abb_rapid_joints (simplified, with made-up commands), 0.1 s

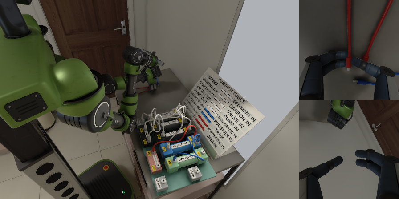R joints -28 28 133 -30 -107 -79, 588 17 1251, 71 57 -41, -46 82 35, 27, tips 0 -22 129, 12 21 131, -12 21 131. L joints -13 39 54 -41 -87 -97, 702 156 854, 1 1 -100, 34 94 2, 6, tips 0 11 127, 12 -11 130, -12 -12 130. Torso joints 627. Base. Camera -4 -612 1757, 48 53 -70, 75 -66 1
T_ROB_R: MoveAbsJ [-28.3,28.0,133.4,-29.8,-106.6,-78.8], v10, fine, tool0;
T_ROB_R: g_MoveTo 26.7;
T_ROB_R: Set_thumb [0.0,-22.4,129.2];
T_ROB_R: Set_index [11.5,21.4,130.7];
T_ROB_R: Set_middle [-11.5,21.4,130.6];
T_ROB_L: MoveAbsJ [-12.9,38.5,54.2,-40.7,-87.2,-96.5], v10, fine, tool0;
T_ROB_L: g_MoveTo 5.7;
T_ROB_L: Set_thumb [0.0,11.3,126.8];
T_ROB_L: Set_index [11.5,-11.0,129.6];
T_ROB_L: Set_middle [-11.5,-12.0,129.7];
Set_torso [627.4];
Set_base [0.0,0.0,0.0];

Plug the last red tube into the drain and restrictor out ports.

T_ROB_R: MoveAbsJ [-29.3,26.1,129.5,-29.7,-106.0,-79.3], v200, fine, tool0;
T_ROB_R: g_MoveTo 26.3;
T_ROB_R: Set_thumb [0.0,-22.2,129.1];
T_ROB_R: Set_index [11.5,21.2,130.5];
T_ROB_R: Set_middle [-11.5,21.2,130.5];
T_ROB_L: MoveAbsJ [-12.9,38.1,62.8,-40.9,-93.1,-101.6], v400, fine, tool0;
T_ROB_L: g_MoveTo 0.0;
T_ROB_L: Set_thumb [0.0,-2.2,118.0];
T_ROB_L: Set_index [11.5,1.1,122.7];
T_ROB_L: Set_middle [-11.5,1.2,122.6];
Set_base [0.0,0.1,0.0];
